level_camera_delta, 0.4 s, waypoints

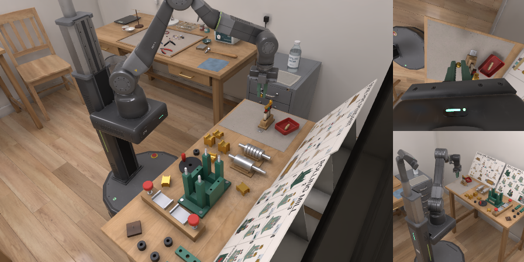R 238 641 990, 0 100 1, 94 0 -34, 12. Base. Camera 753, -5 64 77, 100 7 0

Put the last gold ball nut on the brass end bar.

R504464439500463500488 B500500500
